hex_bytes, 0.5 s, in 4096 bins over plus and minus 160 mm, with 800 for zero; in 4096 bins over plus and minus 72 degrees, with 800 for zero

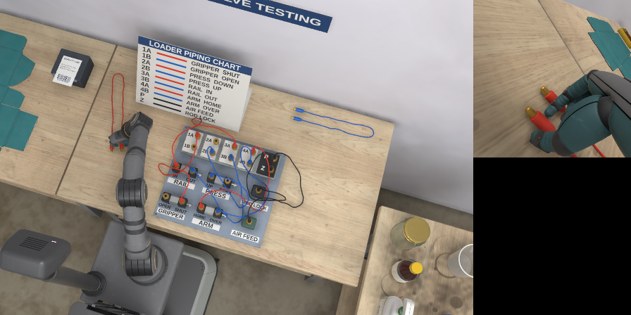R -407 1952 637, 0 100 0, -100 0 -6, 12, tips 13 22 104, 13 57 105, 5 37 62. Base. Camera 1957, 2 96 29, 100 -2 0

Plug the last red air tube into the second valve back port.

804801803800800800F6E80184E80080D78E803800800800800800800
